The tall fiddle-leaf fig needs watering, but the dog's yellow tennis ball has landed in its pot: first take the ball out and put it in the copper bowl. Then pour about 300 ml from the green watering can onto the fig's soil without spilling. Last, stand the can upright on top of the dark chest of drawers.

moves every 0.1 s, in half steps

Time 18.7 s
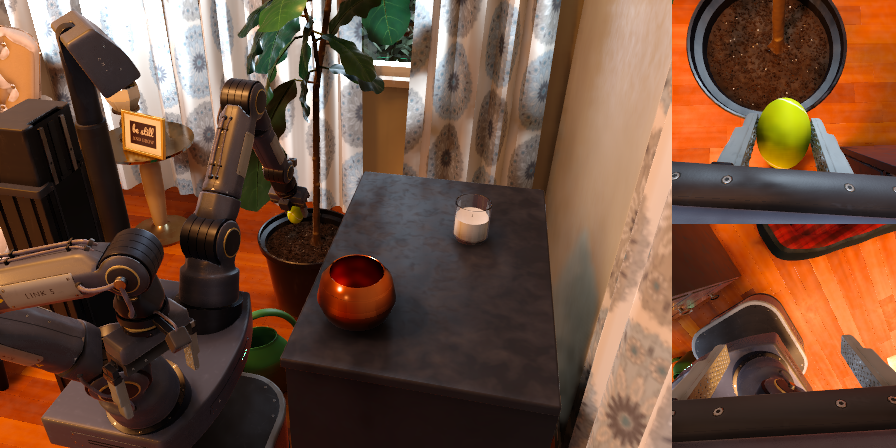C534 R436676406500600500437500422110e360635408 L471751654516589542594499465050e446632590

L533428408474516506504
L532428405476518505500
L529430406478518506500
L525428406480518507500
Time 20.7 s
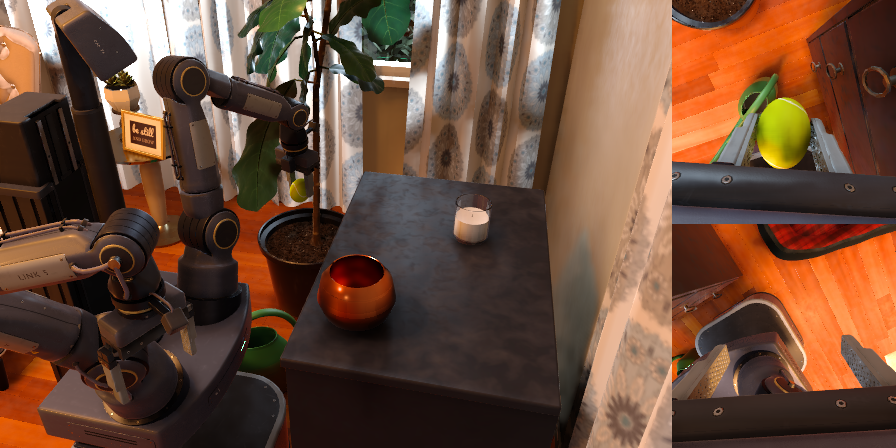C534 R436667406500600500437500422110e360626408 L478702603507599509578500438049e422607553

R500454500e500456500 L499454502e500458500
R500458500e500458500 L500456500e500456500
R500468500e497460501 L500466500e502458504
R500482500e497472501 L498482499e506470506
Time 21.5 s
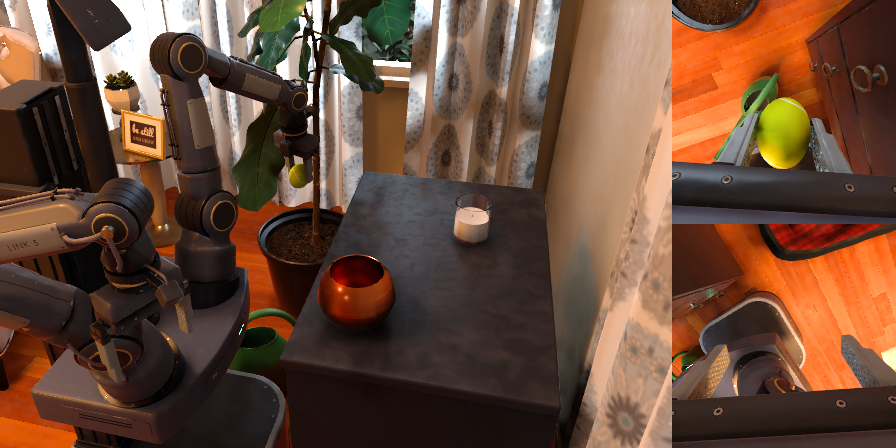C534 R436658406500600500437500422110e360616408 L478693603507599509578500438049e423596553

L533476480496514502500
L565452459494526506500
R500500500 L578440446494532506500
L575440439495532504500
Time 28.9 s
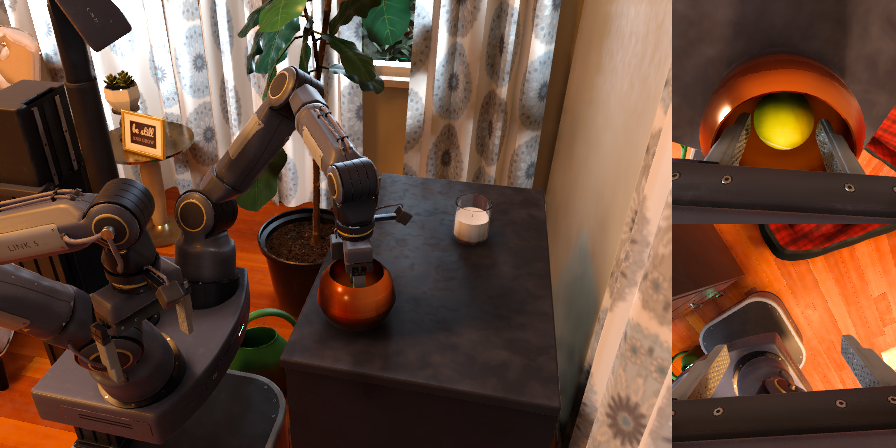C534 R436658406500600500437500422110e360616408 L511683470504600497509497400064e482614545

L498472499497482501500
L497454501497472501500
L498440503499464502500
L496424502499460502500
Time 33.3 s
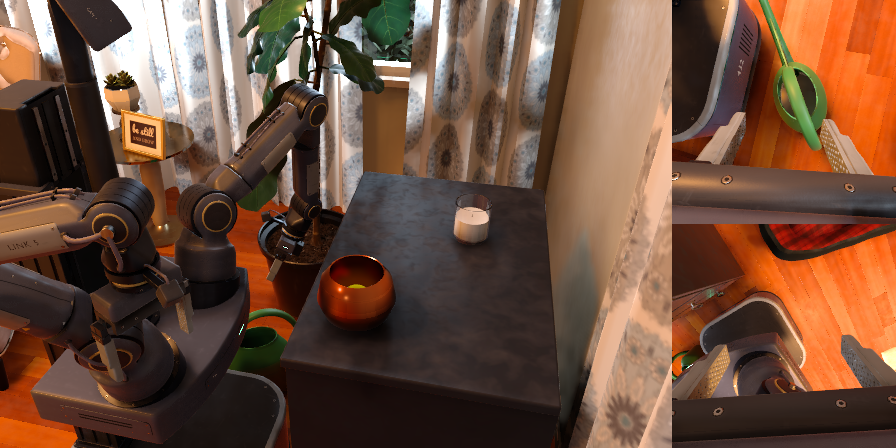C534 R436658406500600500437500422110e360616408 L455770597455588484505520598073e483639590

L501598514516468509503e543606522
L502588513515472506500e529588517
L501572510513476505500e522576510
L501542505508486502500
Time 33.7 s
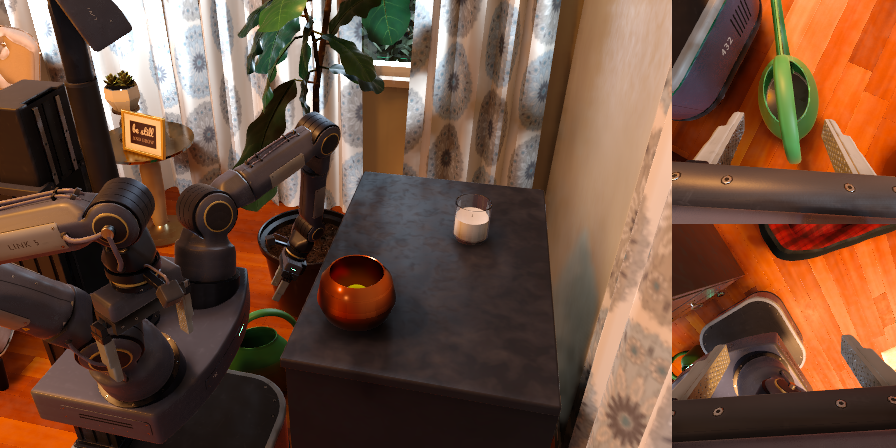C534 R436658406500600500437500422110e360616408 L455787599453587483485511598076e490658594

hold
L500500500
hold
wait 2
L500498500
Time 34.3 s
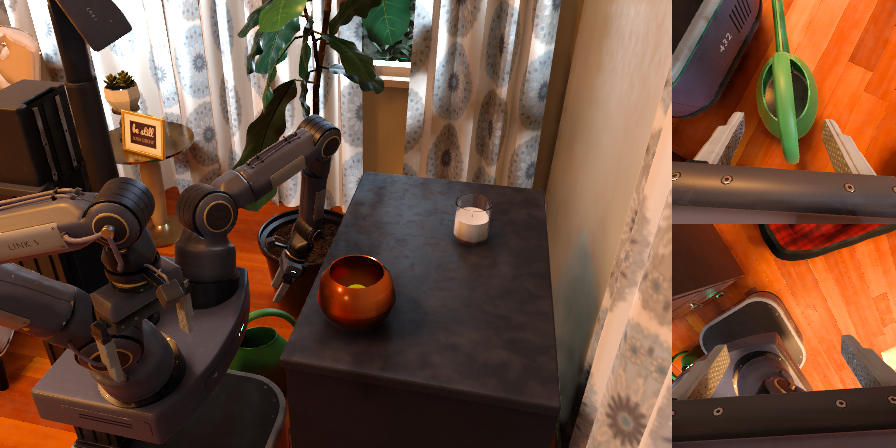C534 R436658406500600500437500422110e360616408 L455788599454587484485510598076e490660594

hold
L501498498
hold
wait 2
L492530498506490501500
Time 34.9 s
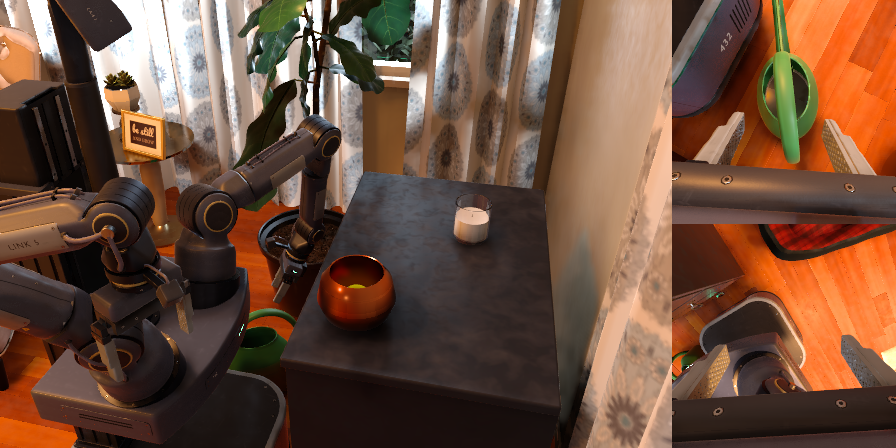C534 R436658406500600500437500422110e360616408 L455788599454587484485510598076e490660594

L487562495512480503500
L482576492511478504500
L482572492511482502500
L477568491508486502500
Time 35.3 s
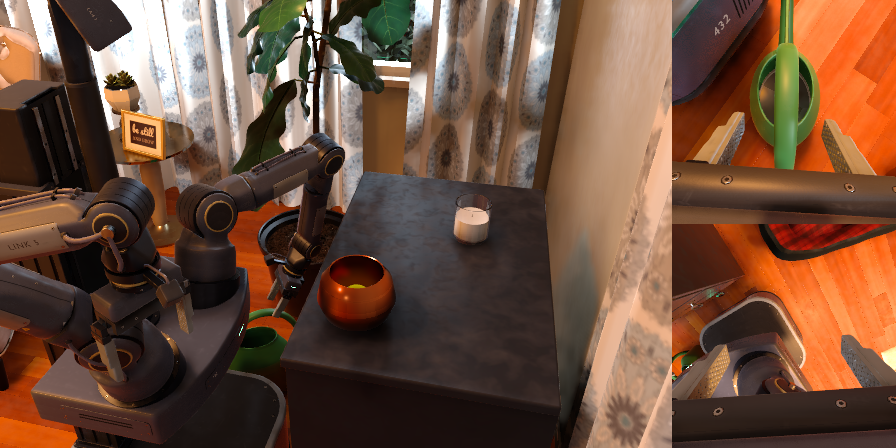C534 R436658406500600500437500422110e360616408 L452802598454587484471502596076e493675595

L477560491506492501500
L474556492
L473552491
L479540492
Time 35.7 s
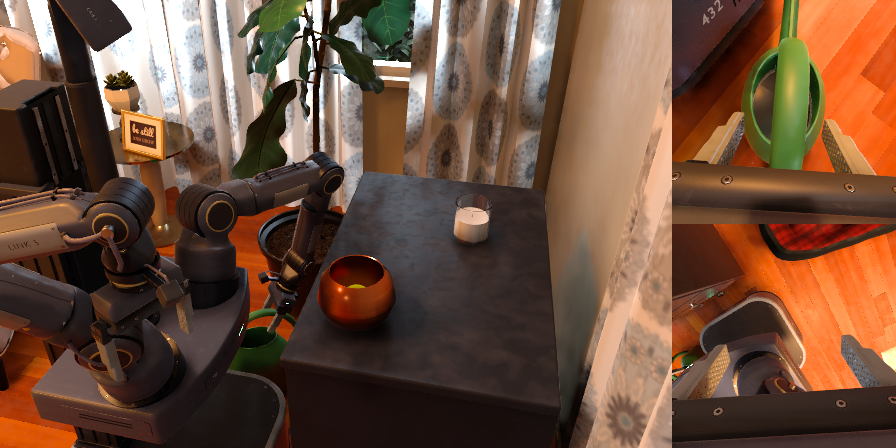C534 R436658406500600500437500422110e360616408 L447814596454587485468499595076e492687596

L485526494
L488520497
L488518497
hold
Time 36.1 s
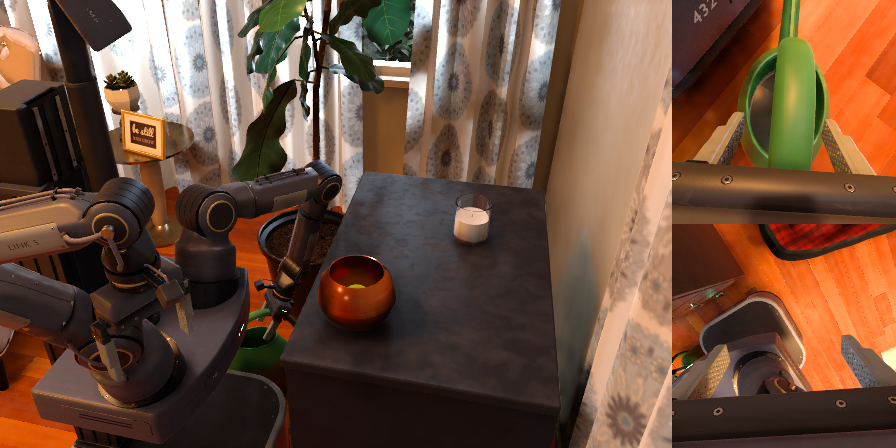C534 R436658406500600500437500422110e360616408 L444819595454587485468499595076e490693596

L498504499
hold
L500500500500498500460
L500498500500498500460
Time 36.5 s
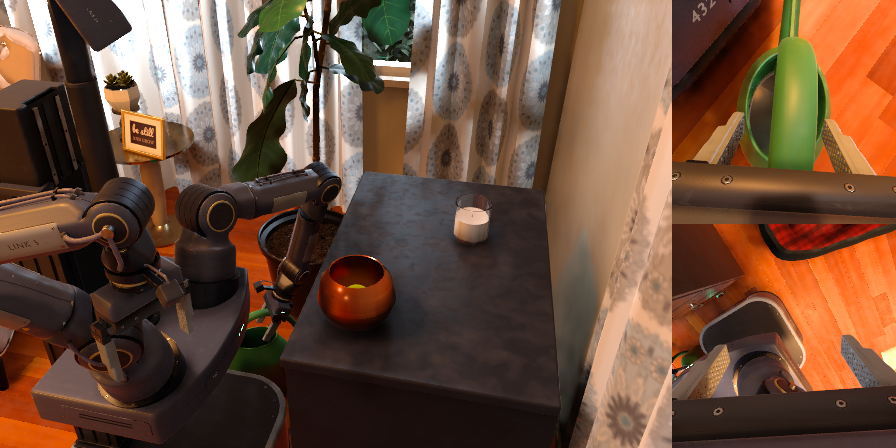C534 R436658406500600500437500422110e360616408 L444820595454587485467499595076e490693596

L500498500500500500460
hold
hold
hold
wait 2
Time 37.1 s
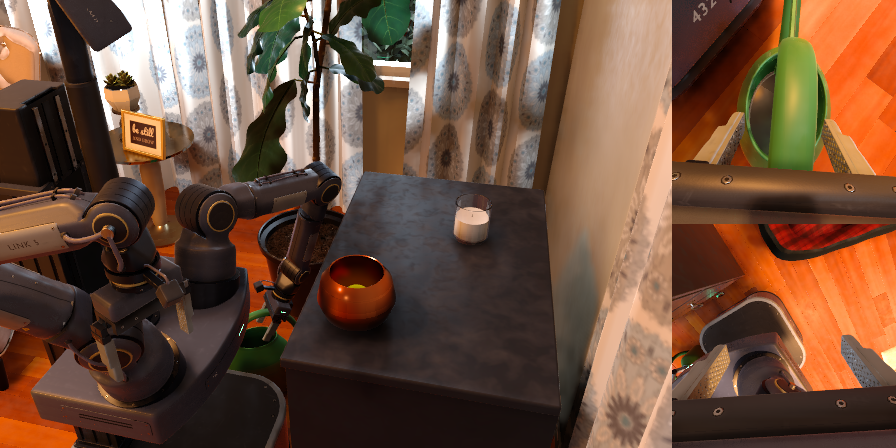C534 R436658406500600500437500422110e360616408 L444820595454587485467500595069e490693596

L500498500500500500460
L500498500500500500460
L500500500500500500460
hold
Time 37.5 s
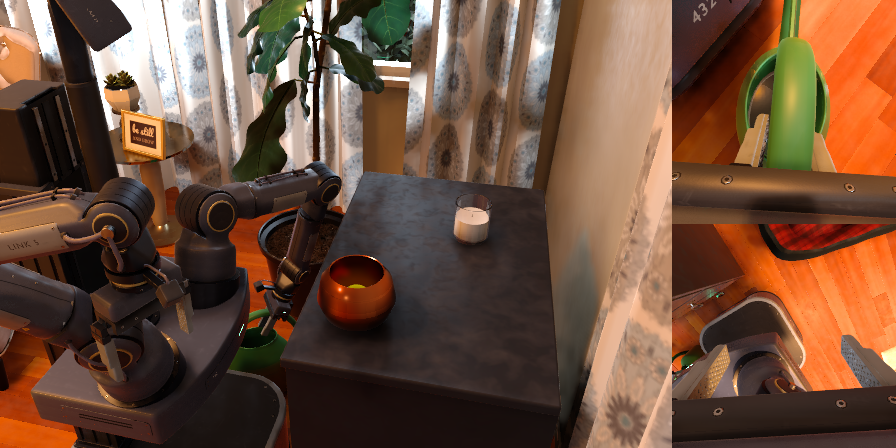C534 R436658406500600500437500422110e360616408 L444820595454587485468499595026e490693596

L499500497
hold
hold
hold
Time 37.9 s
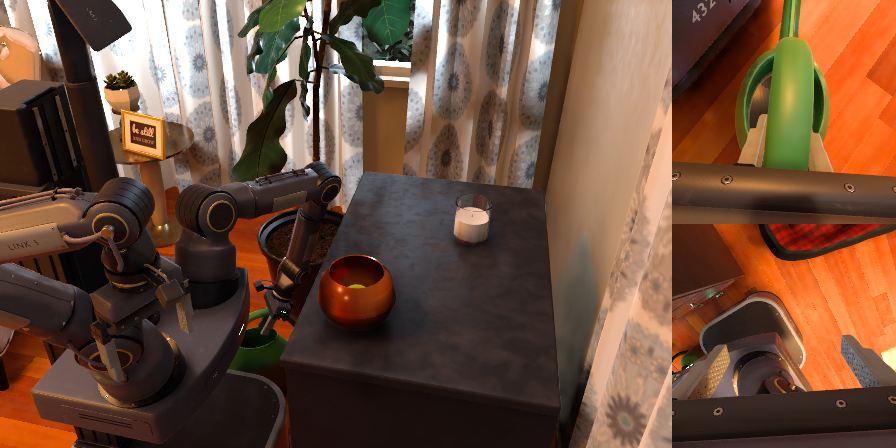C534 R436658406500600500437500422110e360616408 L444820595454587485468500595026e490693596

L501492498
L501484498e495484509
L503474502501502498500e498474508
L503466502498504499500
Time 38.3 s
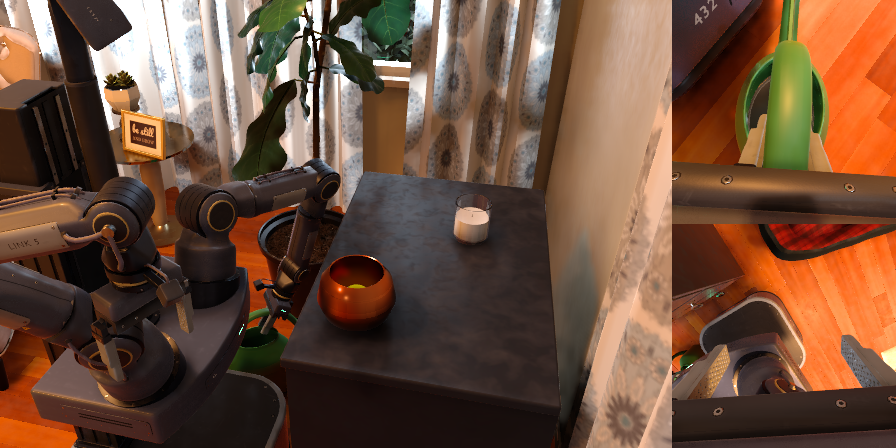C534 R436658406500600500437500422110e360616408 L444818595454588485468500595026e490691597

L503460502500506500500
L502458504500510500500
L505446507500514500500
L502438508499514502500
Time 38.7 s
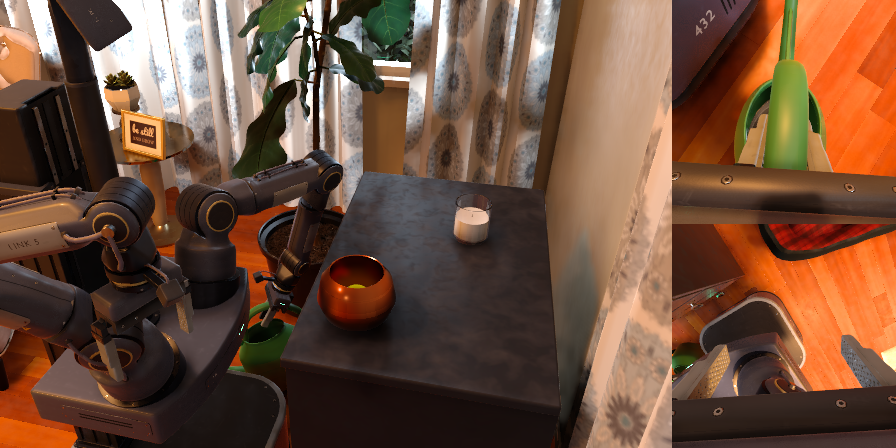C534 R436658406500600500437500422110e360616408 L445812596454588487474500596026e492683596

L505430515501516503500
L510426519501518503500
L515420525500520500500
L515424525500518500500
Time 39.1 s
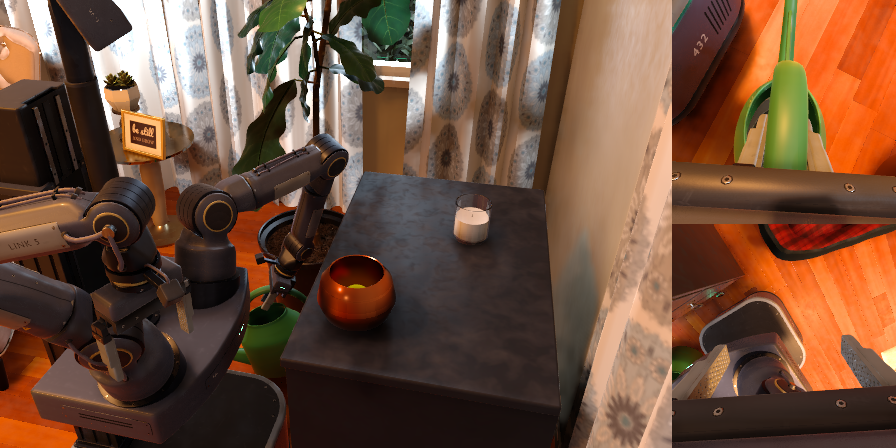C534 R437658406500600500437500422110e360616408 L447796600452588494488500599026e495670592

L513438521500514500500
L511454518501510503500
L507472511500508500500
hold
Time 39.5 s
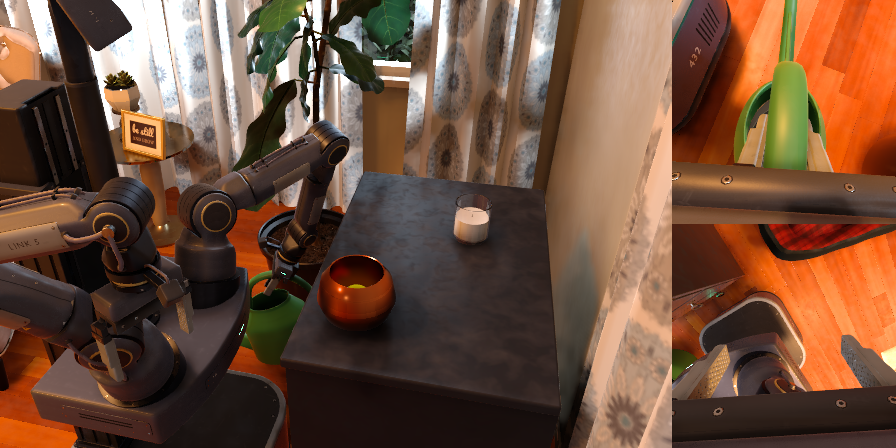C534 R437658406500600500437500422110e360616408 L449787604451587498496500600026e495662589

hold
hold
hold
L500480507501502498500
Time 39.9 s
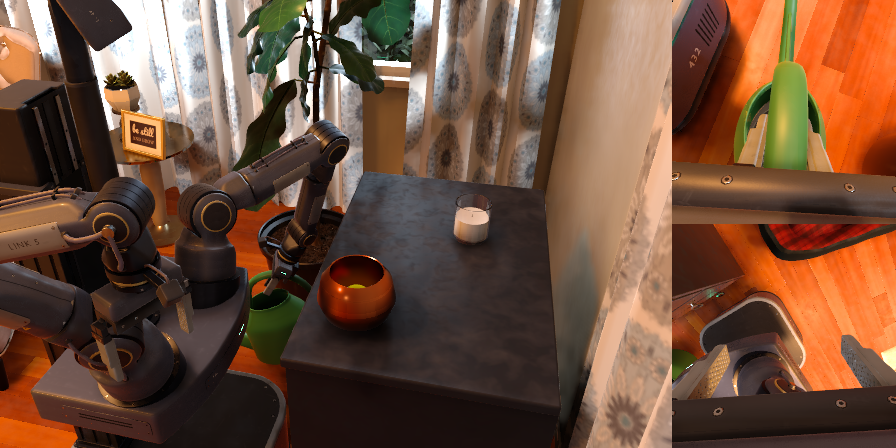C534 R437658406500600500437500422110e360616408 L449787604451587498497500600026e495662589

L499466518501506498500
L498448531501510498500
L500436539500514496500
L504426544502516489500e457424510
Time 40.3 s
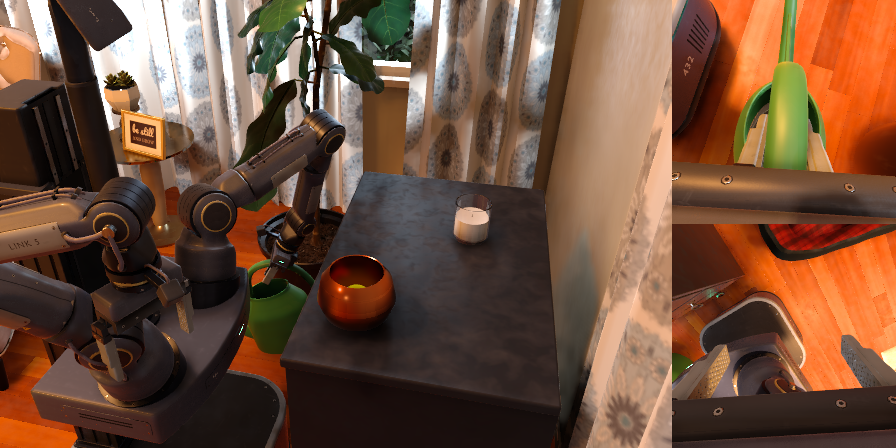C534 R437658406500600500437500422110e360616408 L448779609453588501504500600026e492653589

L508428542500518484500e446420513
L509434536498518483500e439426513
L509444528497518485500e440436512
L512452523498516483500
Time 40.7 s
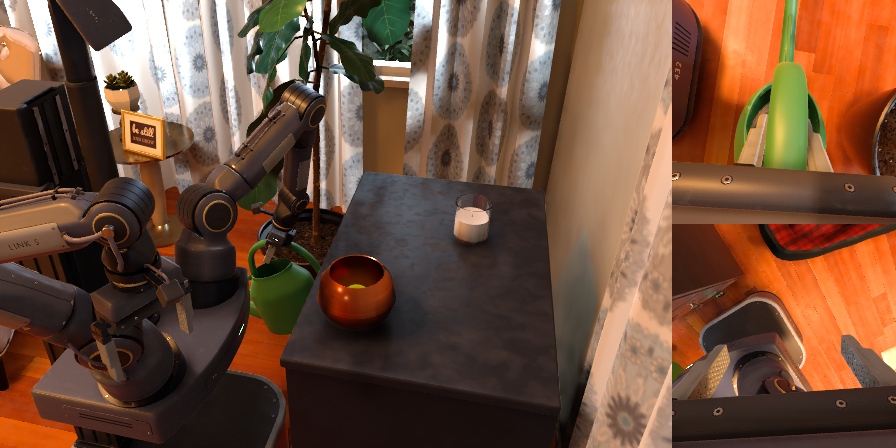C534 R436658406500600500437500422110e360616408 L450767617464593506518501598026e480637592

L515456518498516480500
L515460511496516479500
L514462508493516480500
L513466505493516480500
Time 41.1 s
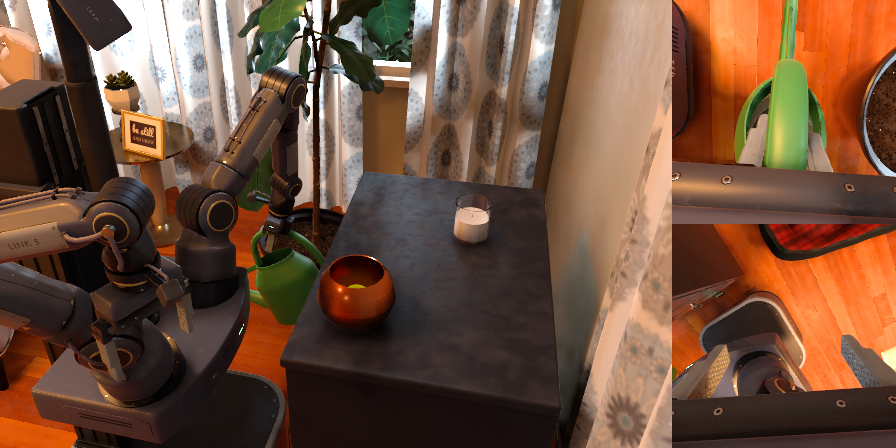C534 R436658406500600500437500422110e360616408 L452760620476597507529500596026e468628594

L513468505493516480500
L512470500493516480500
L512470495491516479500
L511474493490516481500
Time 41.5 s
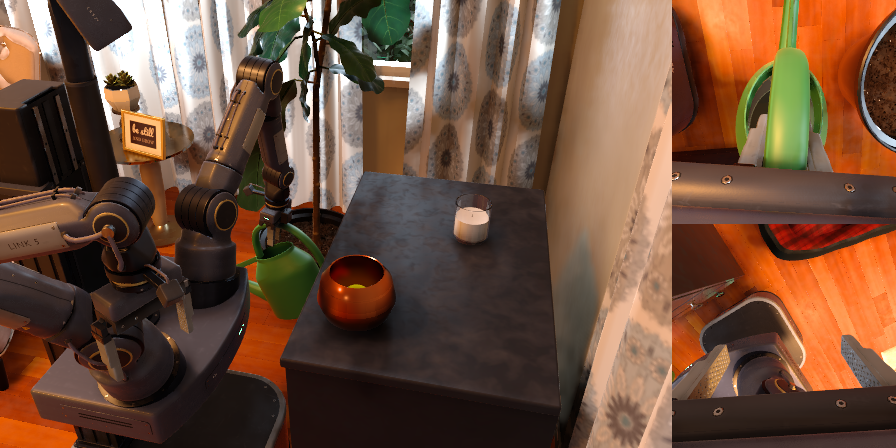C534 R436658406500600500437500422110e360616408 L455755621490599505541500591026e455622596

L511474493490516481500
L512476491490518481500
L510476490489518482500
L511478488488518484500
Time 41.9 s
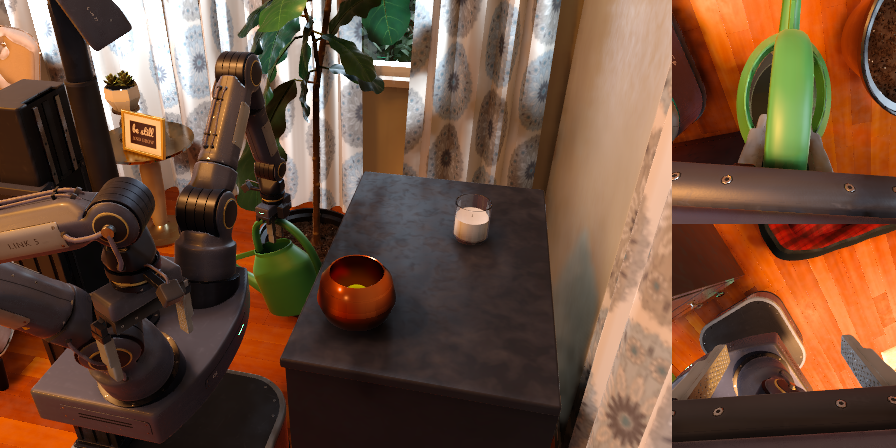C534 R436658406500600500437500422110e360616408 L457752619502600499553500585026e443619597

L511478485488518484500
L509480484489518482500e449500505
L507480483488518484500e450502506
L506482482487518486500
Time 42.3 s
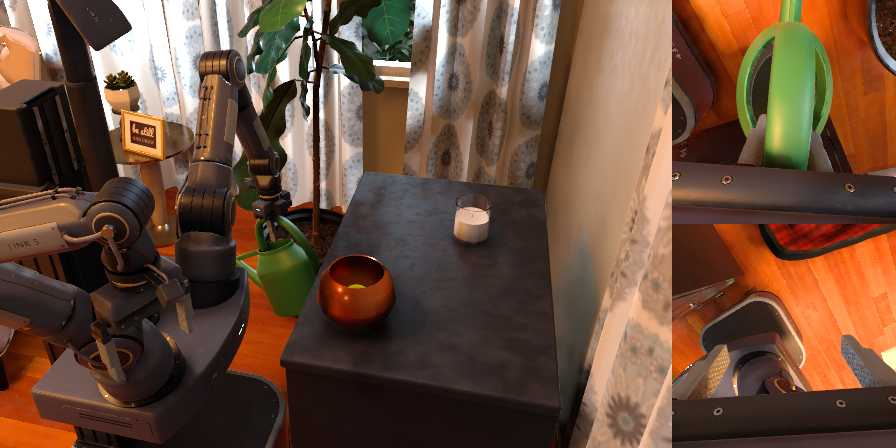C534 R436658406500600500437500422110e360616408 L459749616512599490564500577025e434619599

L507482481487518486500
L508484479487520486500
L505482480486520488500
L503482479485520489500
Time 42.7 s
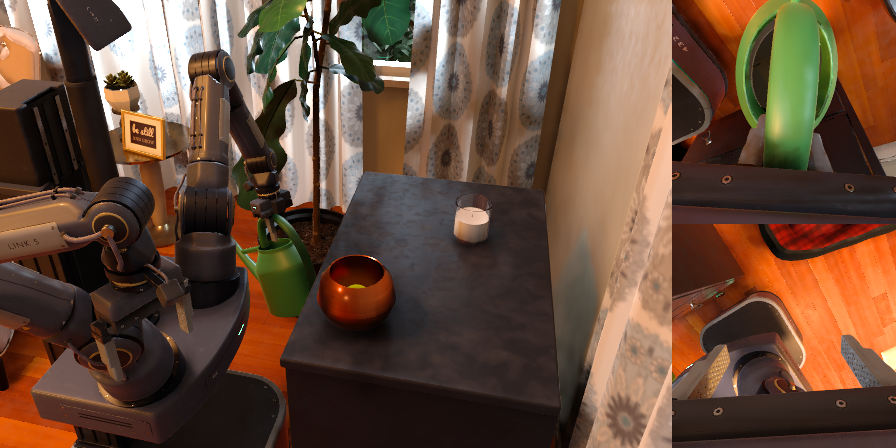C534 R436658406500600500437500422110e360616408 L460747612519596479575500567026e428620600

L503482479485520489500e496506502
L503484479487522490500e505508503
L505490475487522490500e510504503
L500484477486522492500
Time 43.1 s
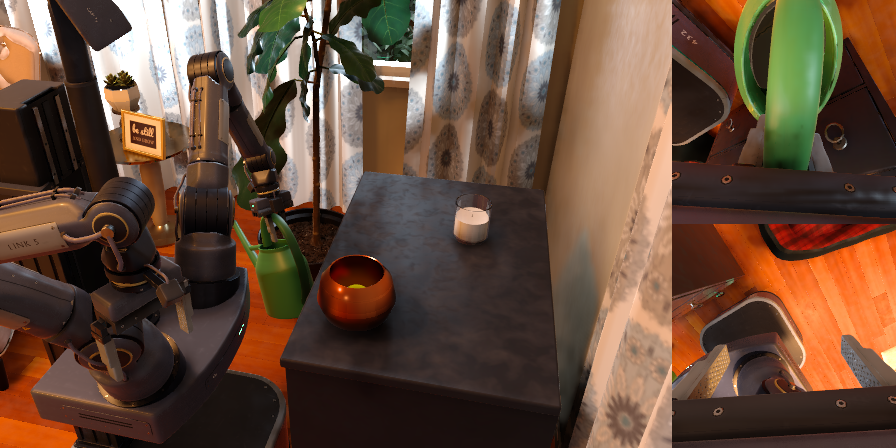C534 R436658406500600500437500422110e360616408 L461746608521592467584500554026e428621601

L500482477486524492500
L499480478487526495500
L500486477487526495500
L497486477487526495500
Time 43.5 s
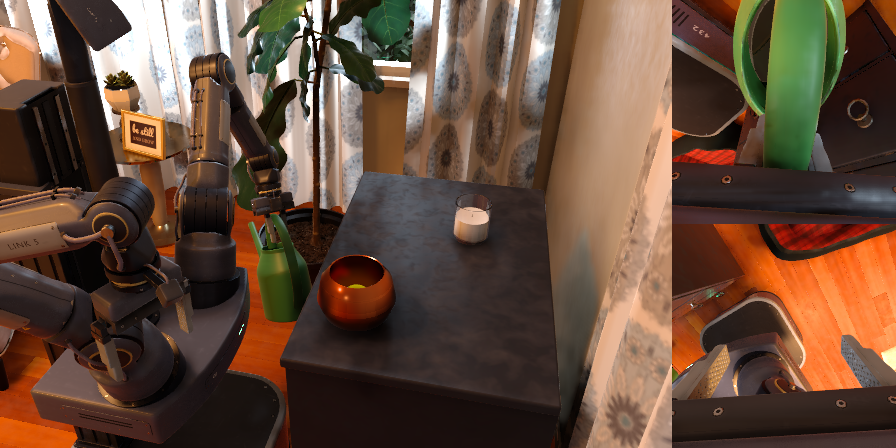C534 R436658406500600500437500422110e360616408 L461743603518587454593501537026e428623603

L496488479487526495500
L498488480488528497500
L498490480488530497500
L495492481489532498500
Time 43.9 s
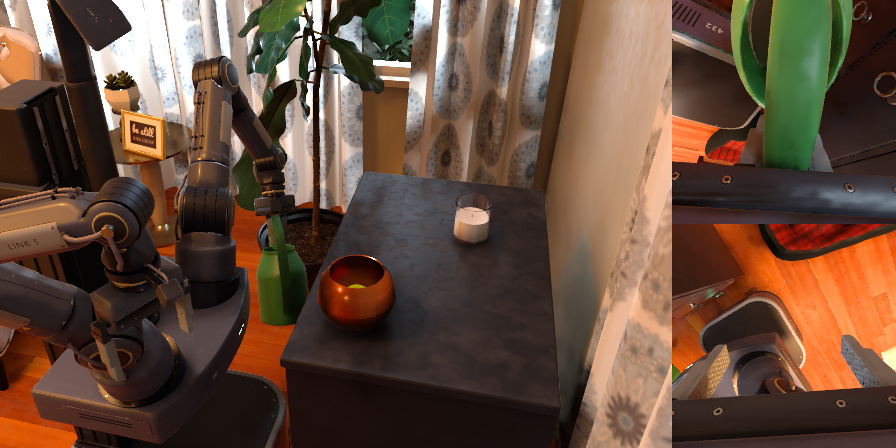C534 R436658406500600500437500422110e360616408 L461743599509582444599500517026e429625605

L495494485494530499500
L494496487496528500500
L496498491497524501500
L497498494498520499500
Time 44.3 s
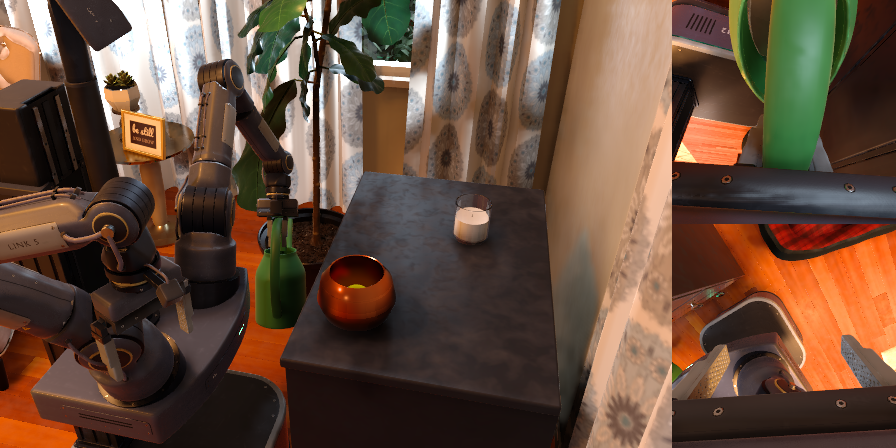C534 R436658406500600500437500422110e360616408 L460743596497580440600501496026e432628607

L498496496500514500500
hold
hold
hold
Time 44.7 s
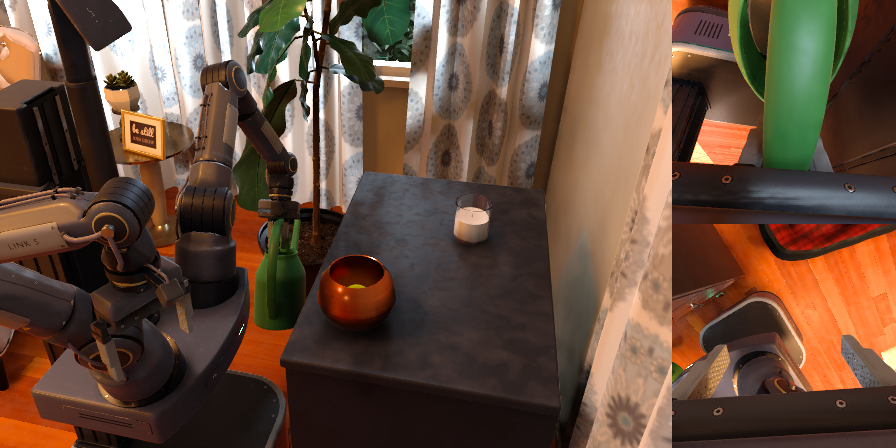C534 R436658406500600500437500422110e360616408 L459744595493580440600501490026e433629607

L501486503497502498500
L501478505492506498500
L501472510487504499500
L500468512485502503500e491516511
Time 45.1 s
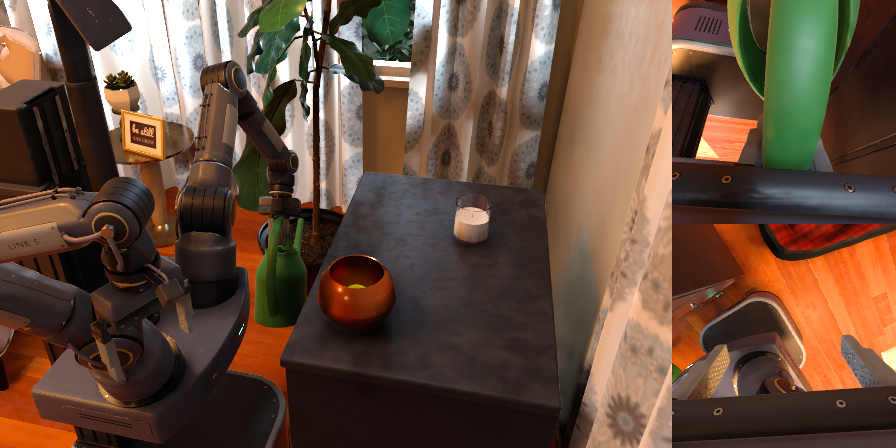C534 R436658406500600500437500422110e360616408 L460741596493576436599499488026e433629608

L501468514482500503500e492518514
L502470517480500502500
L504472521481498501500
L503472523483500502500
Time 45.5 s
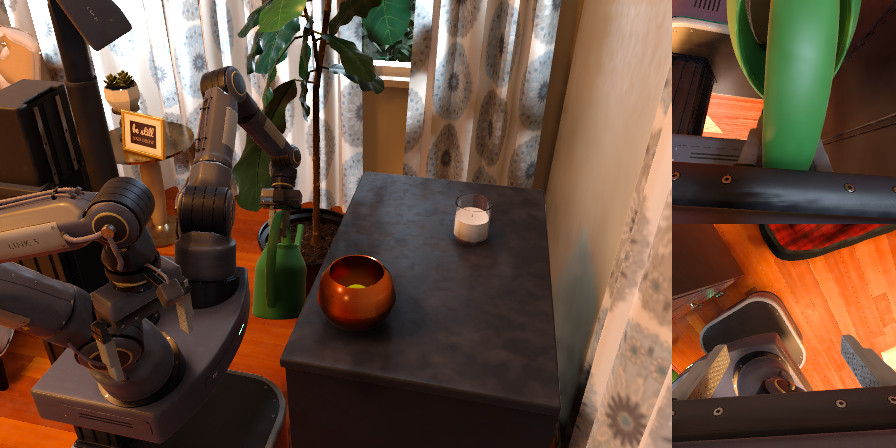C534 R436658406500600500437500422110e360616408 L460736600491566426599499488026e432634611

L503474523485500503500
L503478523485500503500
L502480517483500502500
L502484513486500501500
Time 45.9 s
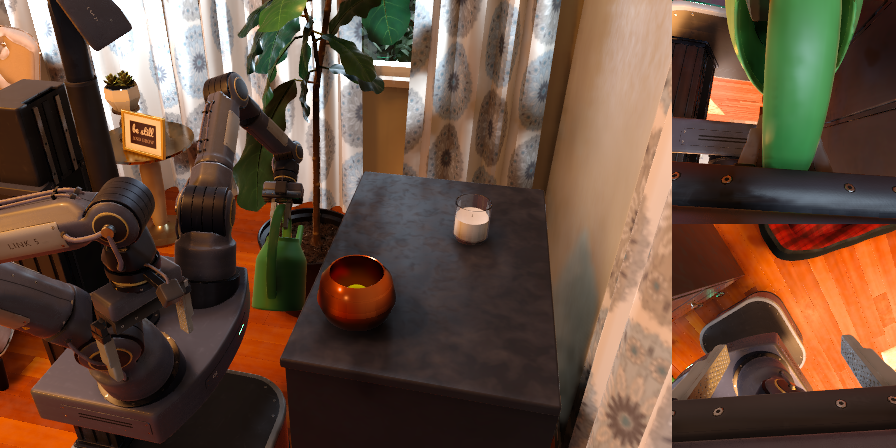C534 R436658406500600500437500422110e360616408 L461733605490558419599500488026e433639614

L500488507
hold
L500492500497500501500
hold
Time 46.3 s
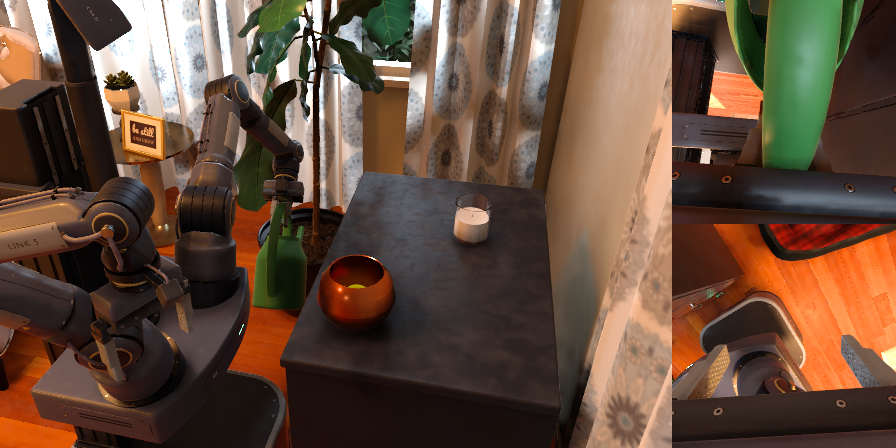C534 R436658406500600500437500422110e360616408 L461732606490556418599500488026e433640615

R498500499 L499496497
L498492499
hold
L501488503496500500500
